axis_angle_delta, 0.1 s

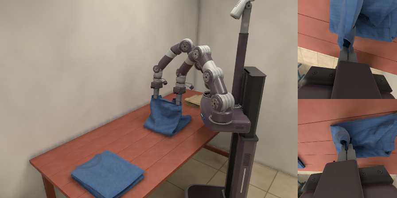R 473 -251 1028, 7 12 -99, -52 -84 -14, 6. L 299 -144 1027, 7 13 -99, -52 -84 -14, 7. Base. Camera 335 1416 1690, 11 -92 -38, -99 -11 -2

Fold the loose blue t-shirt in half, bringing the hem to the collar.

right position: 0.1 0.1 0.0; rotation: -0.99 -0.10 0.07 0.1; gripper: 0.7
left position: 0.1 0.1 0.0; gripper: 0.5
base: 0.0 0.0 0.0
